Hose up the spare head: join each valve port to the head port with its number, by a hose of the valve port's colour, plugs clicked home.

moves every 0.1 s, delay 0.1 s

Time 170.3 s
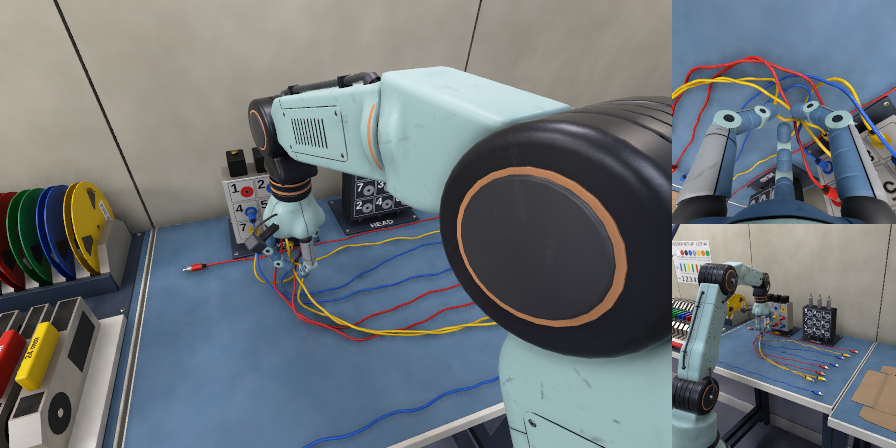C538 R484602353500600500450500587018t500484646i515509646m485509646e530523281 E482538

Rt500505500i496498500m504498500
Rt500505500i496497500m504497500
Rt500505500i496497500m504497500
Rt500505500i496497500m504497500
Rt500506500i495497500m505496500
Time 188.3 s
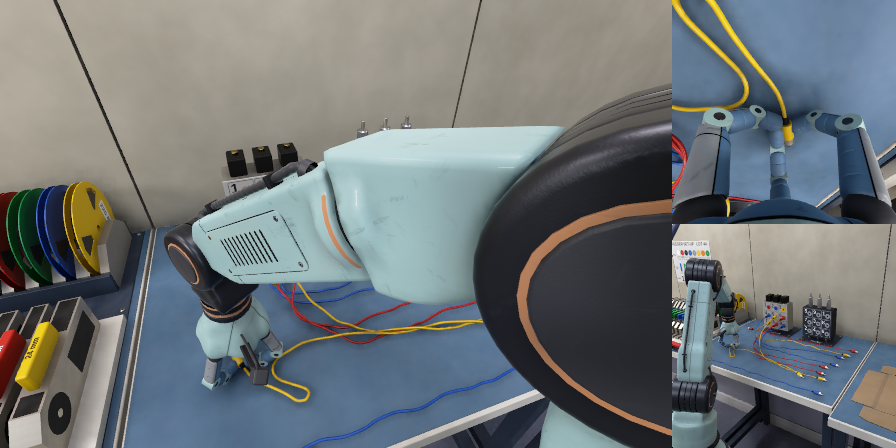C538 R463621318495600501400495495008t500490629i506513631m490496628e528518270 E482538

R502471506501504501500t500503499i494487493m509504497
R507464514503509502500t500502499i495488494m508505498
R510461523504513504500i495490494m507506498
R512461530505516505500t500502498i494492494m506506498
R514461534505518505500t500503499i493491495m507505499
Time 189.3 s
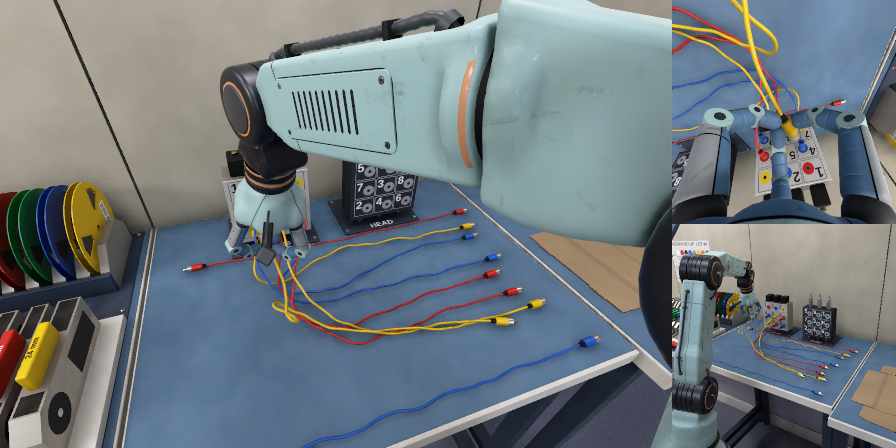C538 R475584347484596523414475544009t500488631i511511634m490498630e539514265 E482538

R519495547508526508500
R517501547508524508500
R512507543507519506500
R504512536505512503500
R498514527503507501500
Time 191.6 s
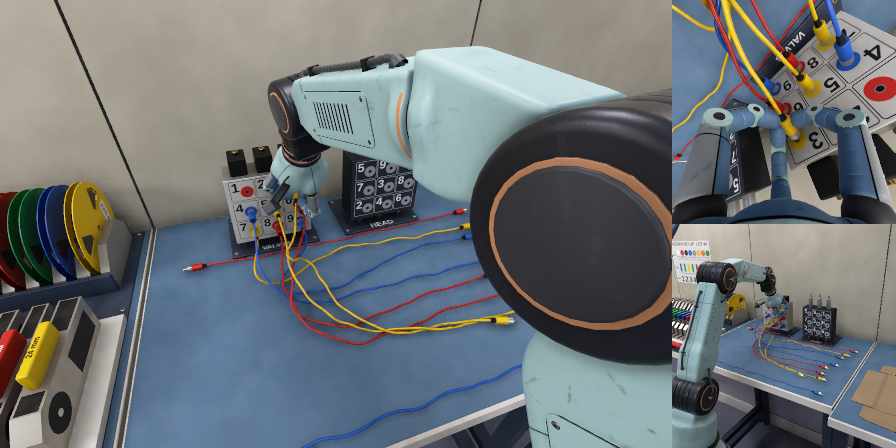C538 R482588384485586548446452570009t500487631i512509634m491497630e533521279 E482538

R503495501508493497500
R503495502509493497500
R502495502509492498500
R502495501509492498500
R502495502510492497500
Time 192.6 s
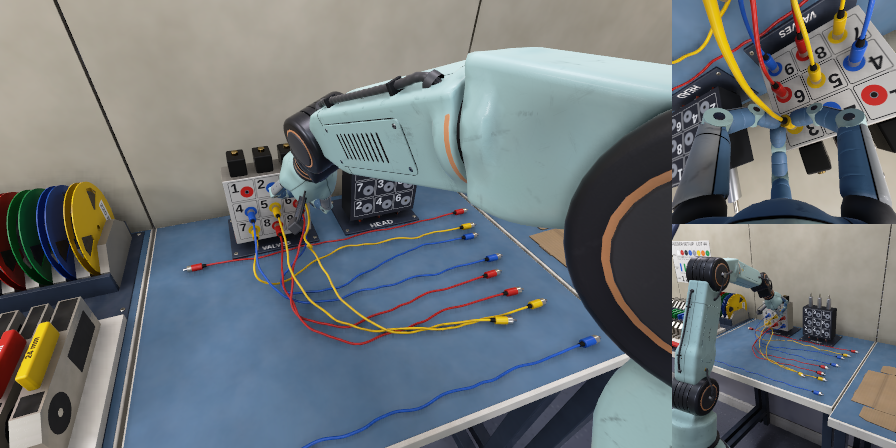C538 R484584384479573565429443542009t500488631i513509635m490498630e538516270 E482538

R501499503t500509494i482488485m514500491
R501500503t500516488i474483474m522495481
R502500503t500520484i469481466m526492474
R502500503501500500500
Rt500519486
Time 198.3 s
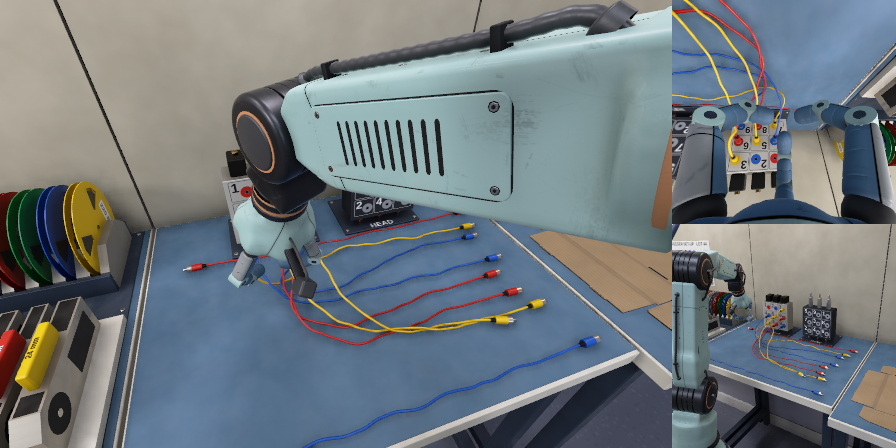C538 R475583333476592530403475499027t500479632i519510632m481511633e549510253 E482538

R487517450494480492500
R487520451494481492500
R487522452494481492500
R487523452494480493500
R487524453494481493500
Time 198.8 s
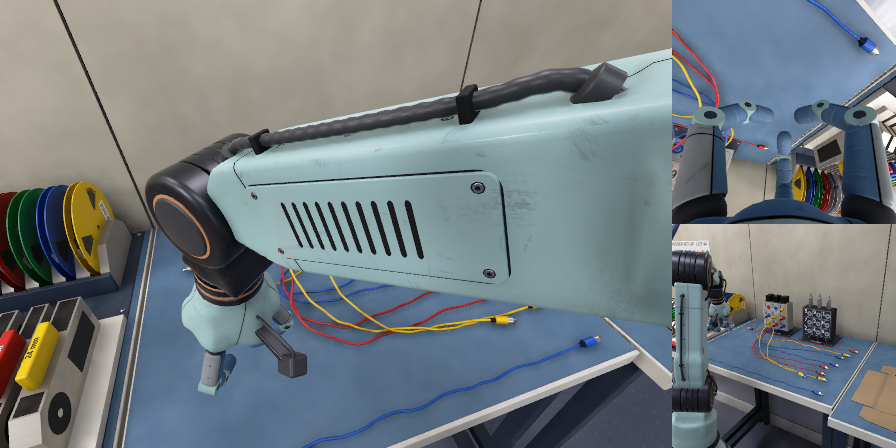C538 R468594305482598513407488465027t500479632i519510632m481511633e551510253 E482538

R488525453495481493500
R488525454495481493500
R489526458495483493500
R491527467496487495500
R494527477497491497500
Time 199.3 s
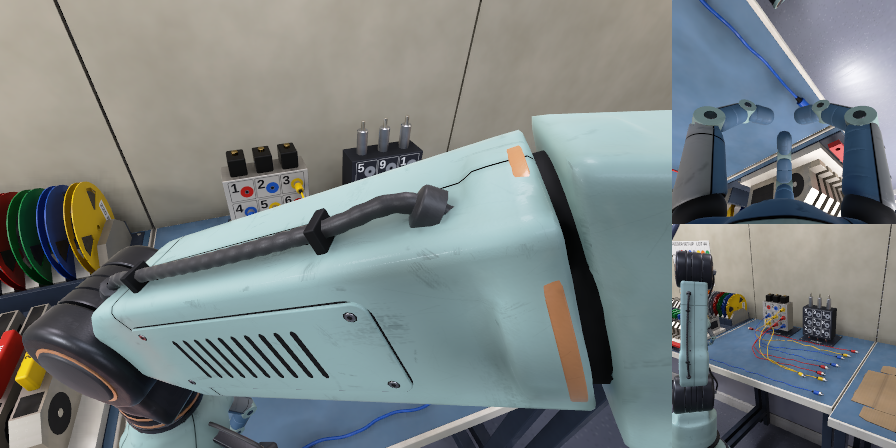C538 R461608280493600501423495437027t500479632i519510632m481511633e544511257 E482538

R497523490
R499515498
R500506501
hold
hold
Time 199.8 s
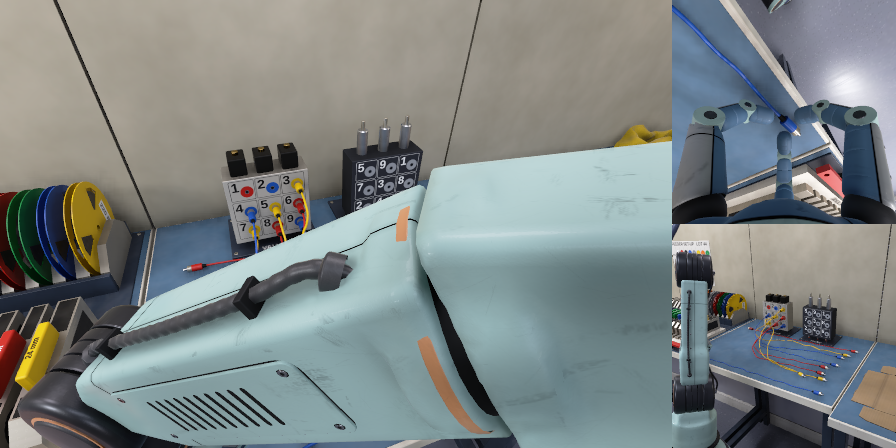C538 R460616276495600498426495433027t500479632i519510632m481511633e538512259 E482538

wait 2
R494503502
R488507503500501500500
R489509503
R493509502
R497508501
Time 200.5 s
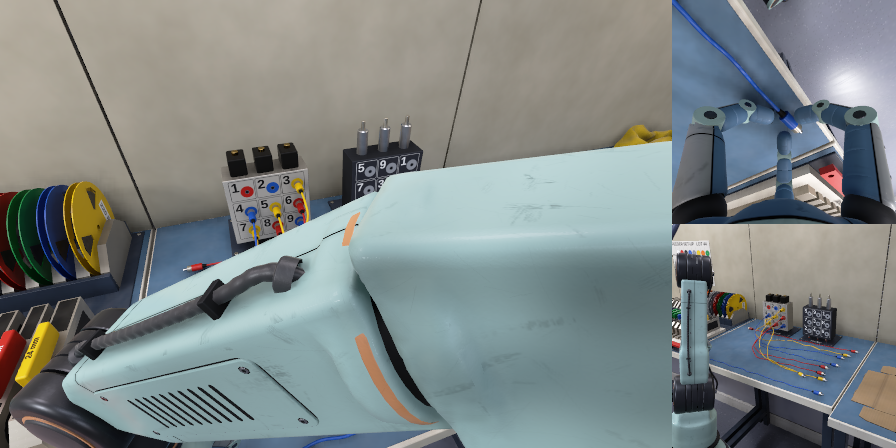C538 R457619277495600498426495433027t500479632i519510632m481511633e534513260 E482538

R499507500
R500504500
Rt500499501m500499500
hold
Rt500499502i500500501
Rt500503502i496498501m504497500
Rt500503501
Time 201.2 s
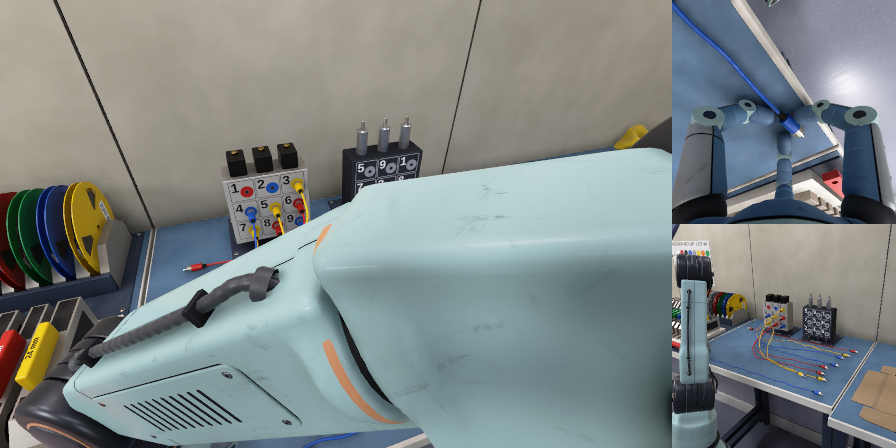C538 R456621278495600499426495433027t500479631i519510632m481511633e532514261 E482538

Rt500504501i496498500m504497500
Ri495497500m505497500
Rt500503501
Rt500503501i500500499m501500500
Rt500507496i489494492m511494492
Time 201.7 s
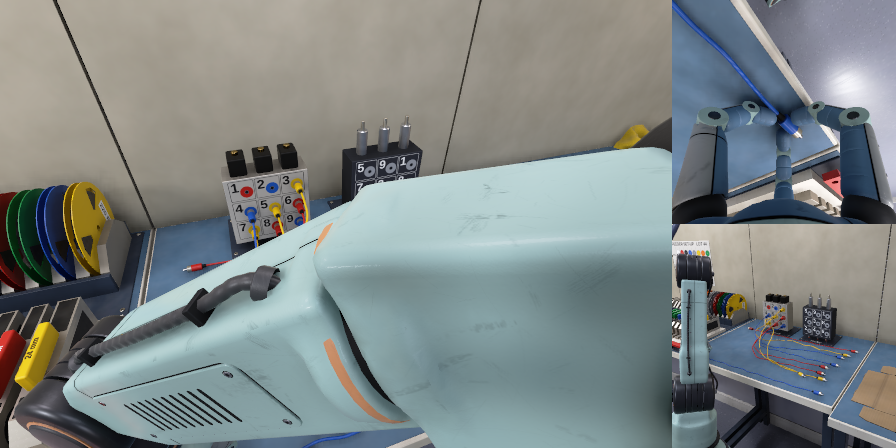C538 R456621278495600499426495433018t500483632i515508633m486507633e532514261 E482538

Rt500516489i478488481m522488480
Rt500520483i471484471m528485470
Rt500518486i472484473m525488475
Rm523492479
Rt500515490i476481475
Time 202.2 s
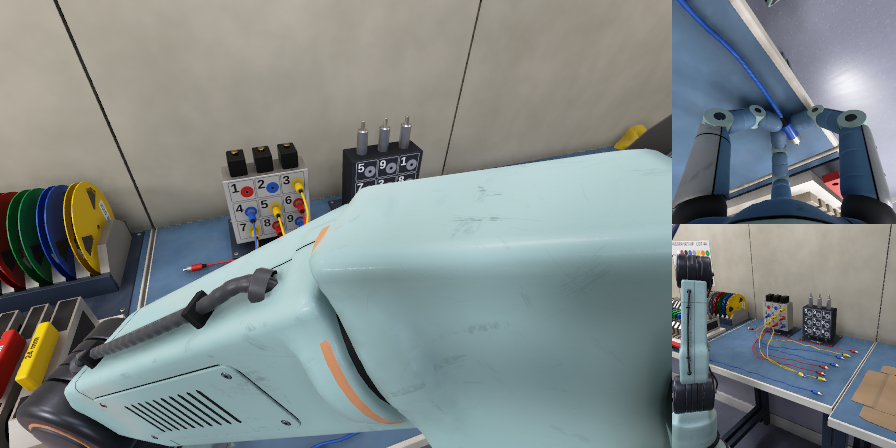C538 R456622278495600498426495433007t500490628i510511630m491498627e532514261 E482538

Rt500513492i479482480m521495484
Rt500510494i483483484m519497488
R500495500t500508496i486485488m515500492
R500484500t500505498i490487492m512502495
R501474506500504501500t500504498i491488492m510503496
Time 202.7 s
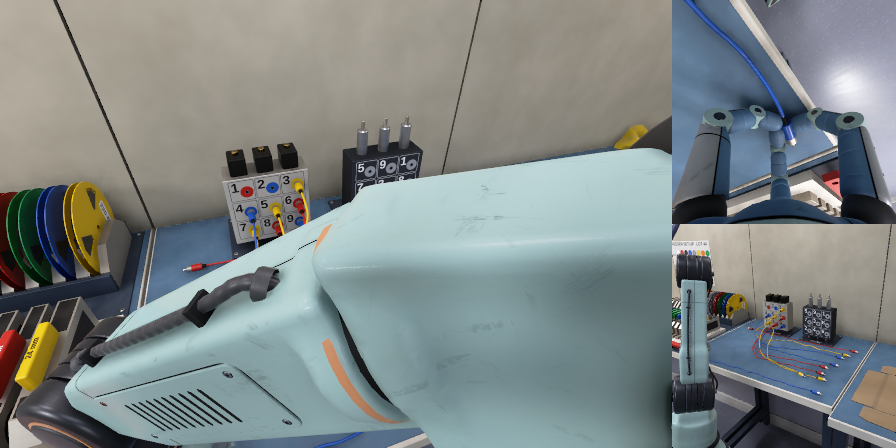C538 R456621278495600498426495433008t500489629i509512631m491497628e532514261 E482538

R504470517501510502500t500503498i492490493m509504497
R506469528502515503500t500503499i492491494m507504498
R507469536502519505500t500502499i493492494
R509470541502522506500m506504498
R509471542503523506500
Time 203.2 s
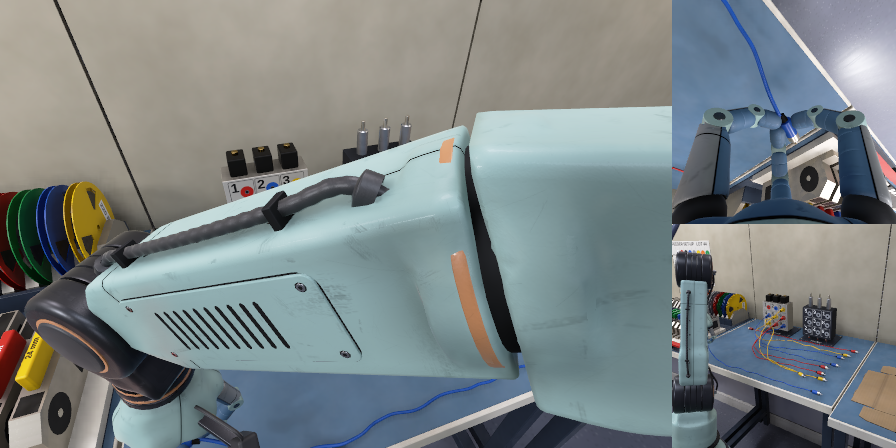C538 R459603291488599503412491454009t500488631i511511633m490498630e543512258 E482538

R508472543503523506500i491492493
R508473543503523505500t500503498i491492492m507502497
R509475545504524505500
R509478546504524506500
R509482547504525507500i492491494m508503498
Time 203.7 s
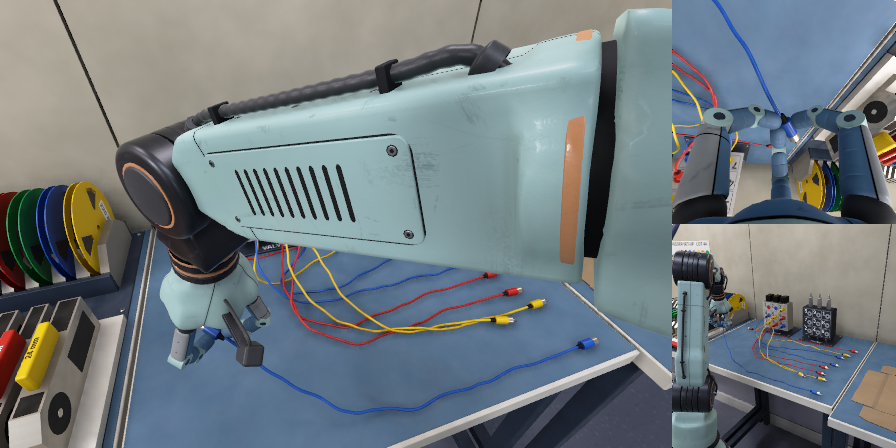C538 R463589313482597513402483492009t500488631i511511633m490498630e545511257 E482538

R509486548504526507500
R509490549504527506500
R509494549503527506500
R509498549504526507500
R509501549504526507500
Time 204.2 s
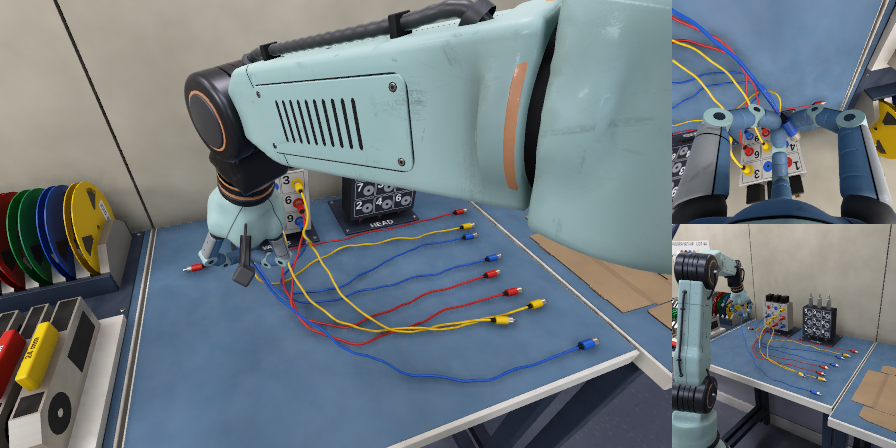C538 R468582341480594528413470538009t500488631i512510634m491498630e541512261 E482538

R508502548504526506500
R506504547504524506500
R503507542503519505500
R500511535502512503500
R496513527502506501500
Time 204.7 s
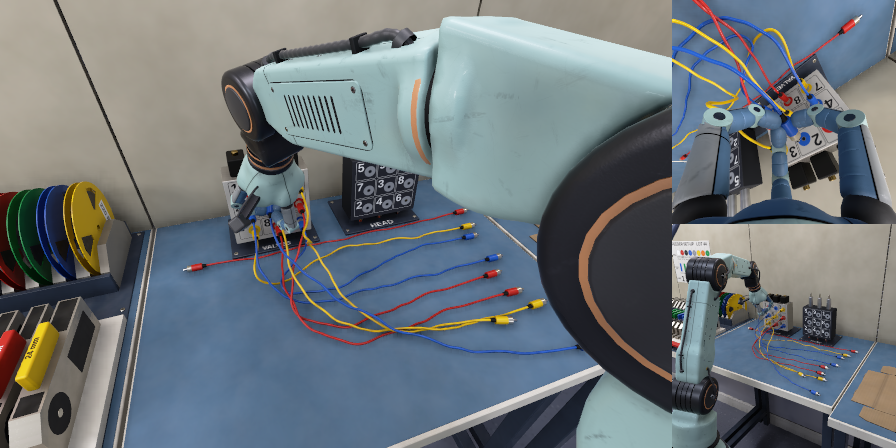C538 R473584369485590542444458571009t500488631i512510634m491498630e532518274 E482538

R495512518
R496508510
R498504505
R499502502
hold
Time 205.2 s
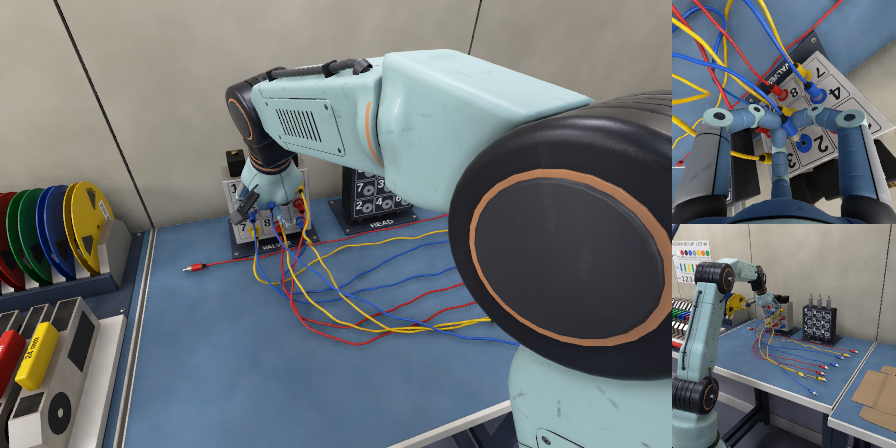C538 R471588376486589544446456572009t500488631i512510634m491498630e530521279 E482538

hold
hold
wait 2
R498499504500503502500
R497498508500506504500
R497499508
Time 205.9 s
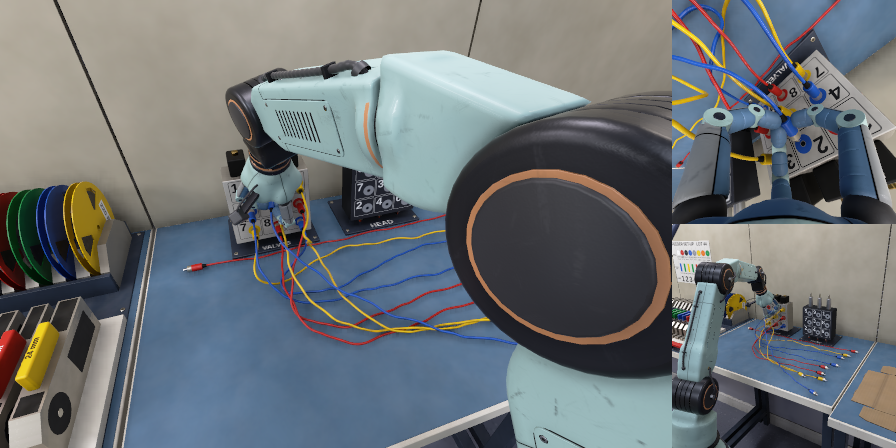C538 R471588377486589544448456573009t500488631i512510634m491498630e529522279 E482538

R498500506501502501500
R499500505
R499500504
R500498504502498499500
R501496503504496499500
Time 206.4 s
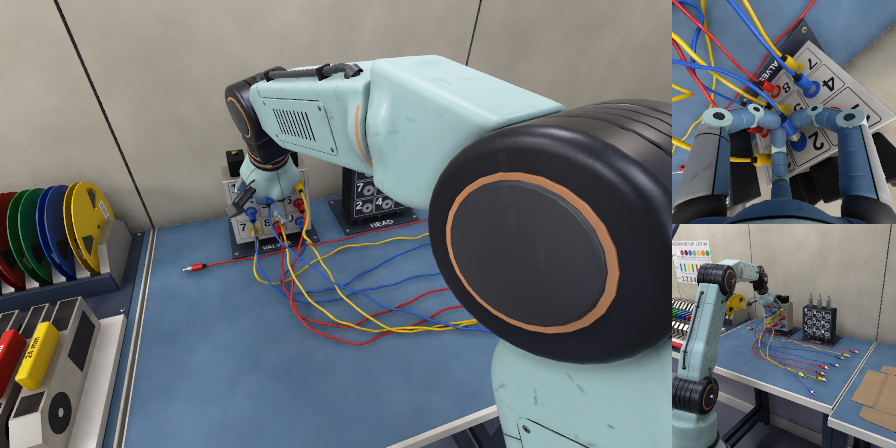C538 R470588380486588545452454575009t500488631i512509634m491498630e528523281 E482538

R502495501506495499500
R503495501507494498500
R502495501508493497500
R502495502509493497500
R503494502509492497500
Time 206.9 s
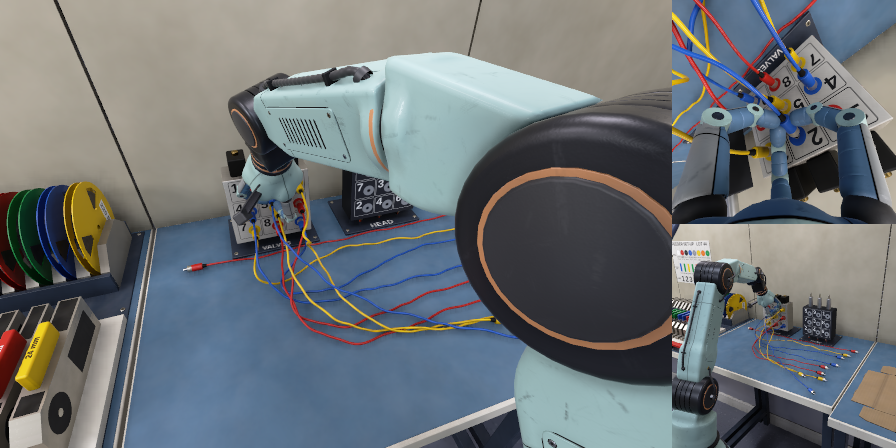C538 R471587380484583554443448563010t500487631i513508634m491497631e531520276 E482538

R503494501510491497500
R502495502510491497500
R502495502509492497500
R501496502506495498500
hold
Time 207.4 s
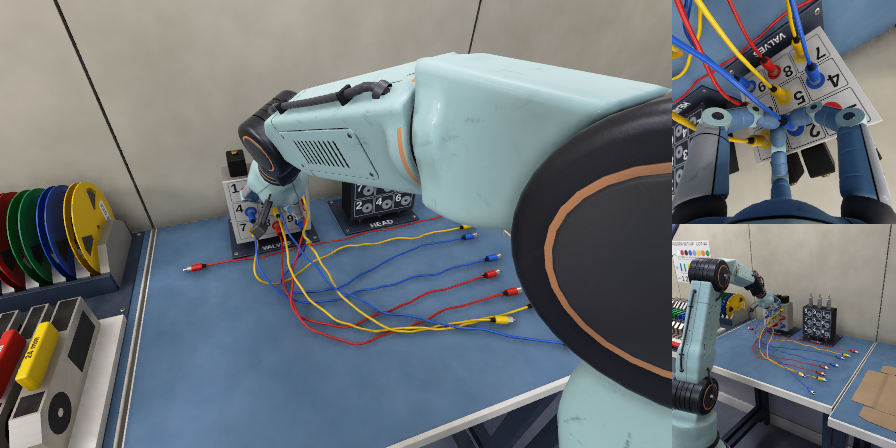C538 R472585381480574564432443546010t500487630i513508634m491497631e534517272 E482538

hold
R499499502
R500498503t500509496i482490486m514500491
Rt500516490i474485475m522495481
R500499504t500520485i469483466m526493473
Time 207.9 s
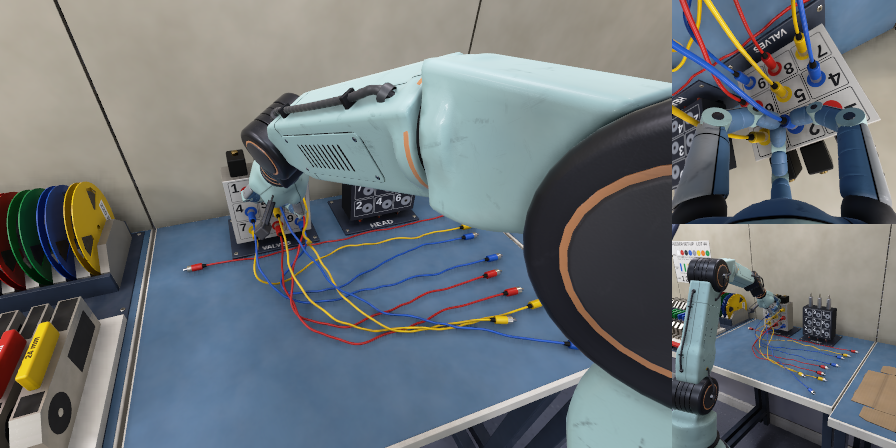C538 R472584381479574565431442544009t500487630i514508634m491497631e535517272 E482538

R500499504t500519486i469482466
Rm525493474
hold
hold
R501500503
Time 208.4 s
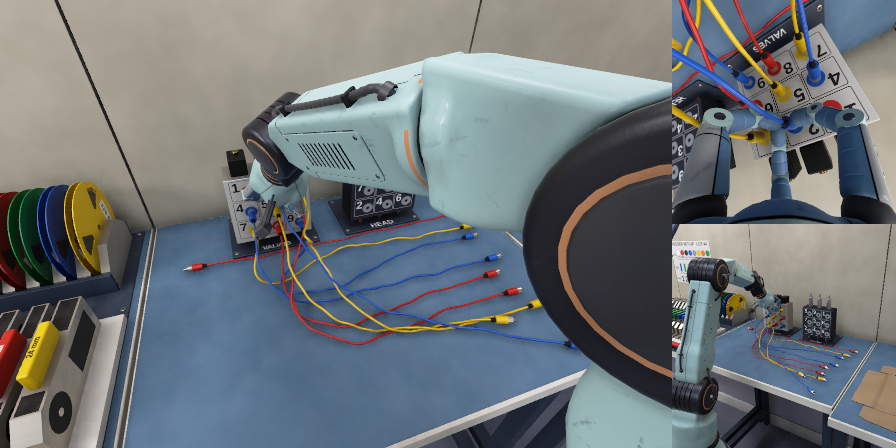C538 R472584381479574564431442543008t500489629i513509634m492497630e535517272 E482538

R500500504
R499500507
R499500510
R498500513
R497499515
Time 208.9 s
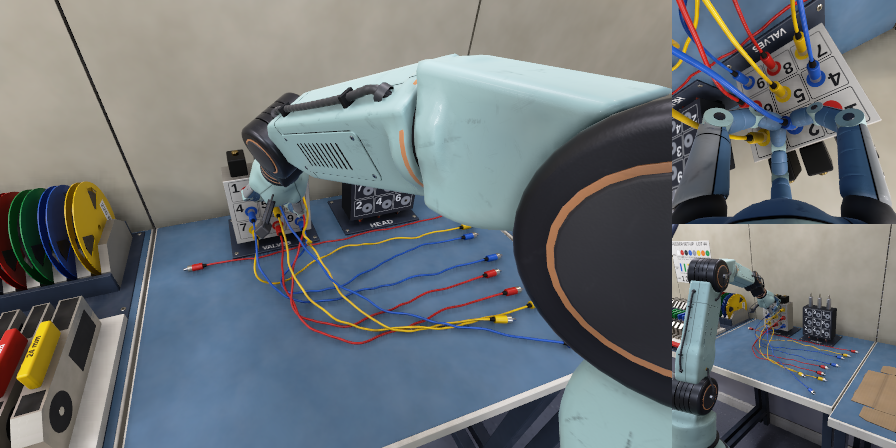C538 R472584382479574564431442543007t500489629i513509634m492497630e534517273 E482538

R497499513
R498500514
R498500514i470483468
hold
hold
R500500508
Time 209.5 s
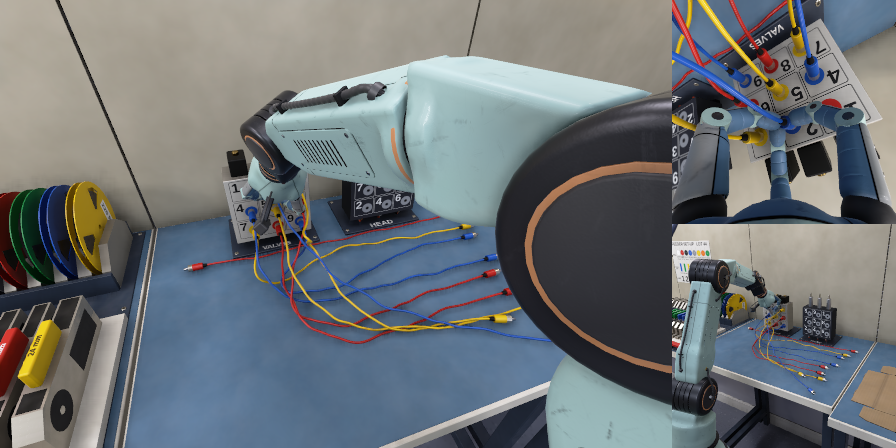C538 R471584384479574564431442543008t500488629i513507633m492496629e533518275 E482538

R502501503
R503500502
R503500502499500500500
R502500502
hold
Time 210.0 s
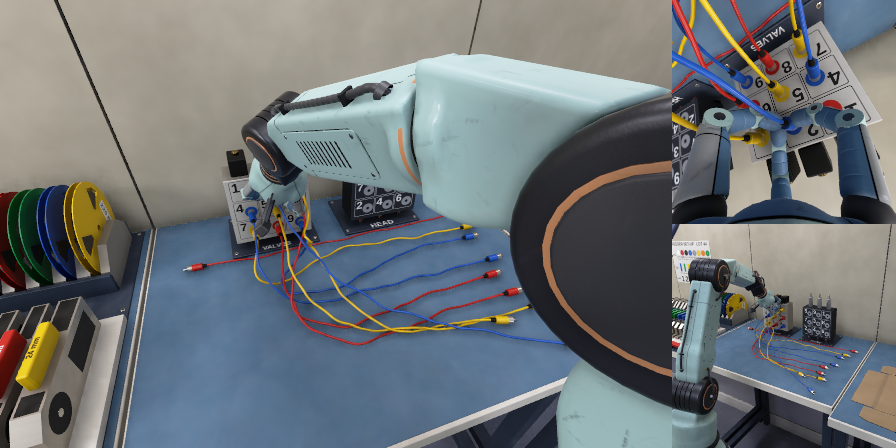C538 R472584382479574564431443544007t500489629i512509634m492497630e534518273 E482538

hold
Rt500509494i482488486m515495489
R502499502t500499500i499500500m501500500
Rt500498500i501501500m499501500
Rt500496500i503502500m497502500
Rt500492501i506503499m490508501
Rt500493502i505502498m490509502
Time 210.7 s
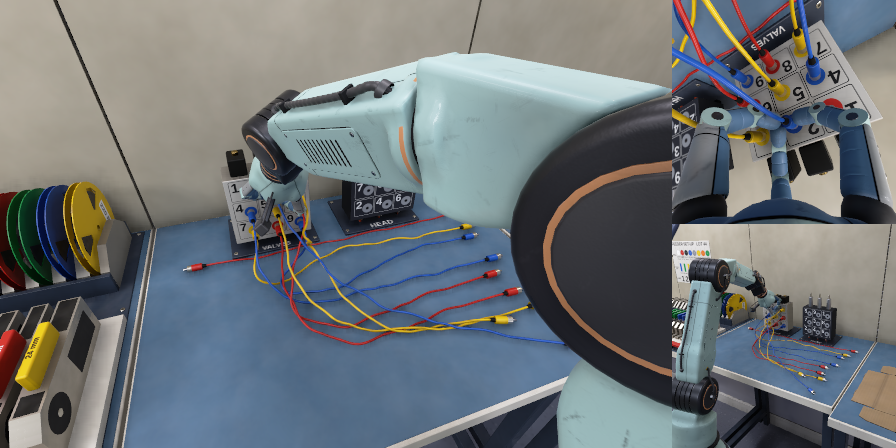C538 R472584382479574564431442544012t500487630i515511635m491498630e534518273 E482538

Ri504501497m489509502
Rt500498501i501499498m491512504
Rt500498501m491513505
R500499502500500500500i499499500m490514506
Rt500499501m489514506
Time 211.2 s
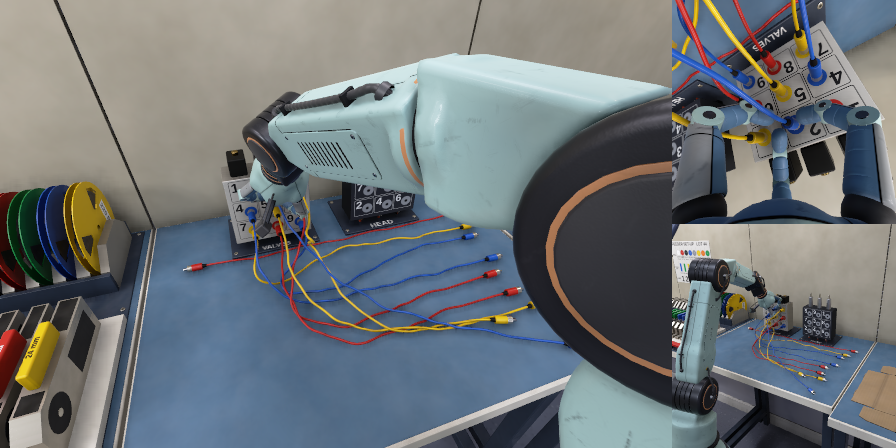C538 R472585382479574564431442544023t500480632i520512632m486503628e534517273 E482538

Rm488515507
R499499503m488515507
R499498503m488516507
R500495498498499499500m488517506
R502490491495499498500m489517506
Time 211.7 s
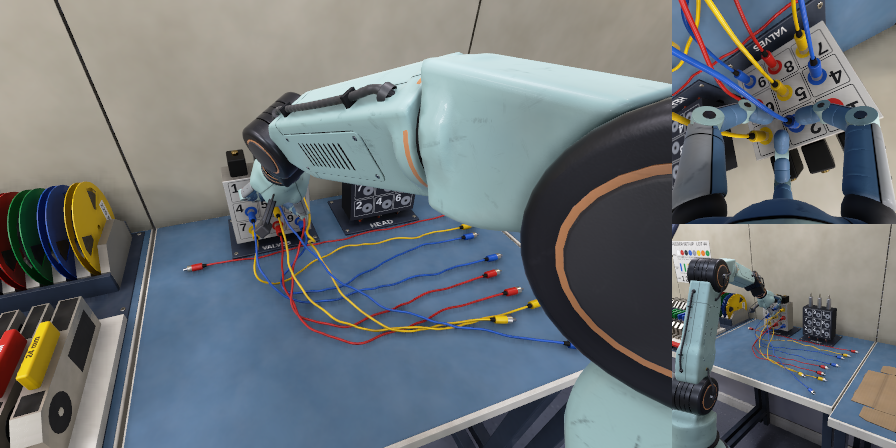C538 R473584382480573565432442544025t500479633i519511632m483507631e534517272 E482538

R505489482493499497500m495508503
R508487473492499497500m503497499
R511489467491500497500m507490497
R512494464490500497500m507490497
R512498462490500497500m505493498
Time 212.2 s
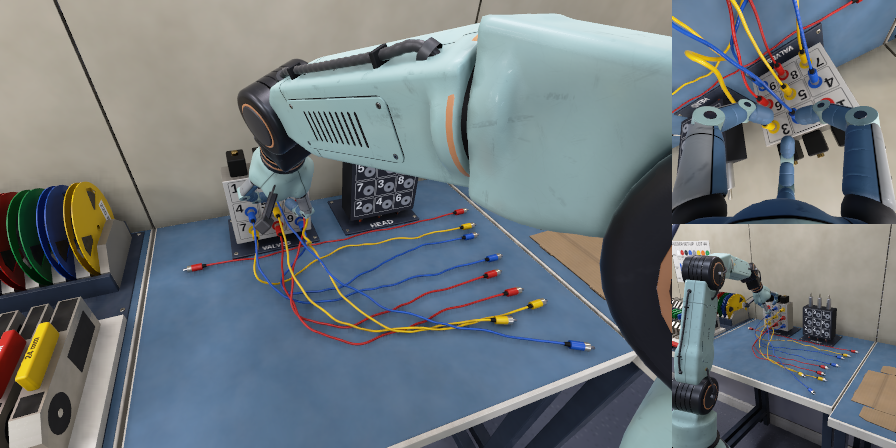C538 R476578370482581556429450550033t500479633i519511632m476518635e539514266 E482538

R513500462490500497500
R511500467491500497500
R508500476493500498500
R505500486495500498500
R502500494
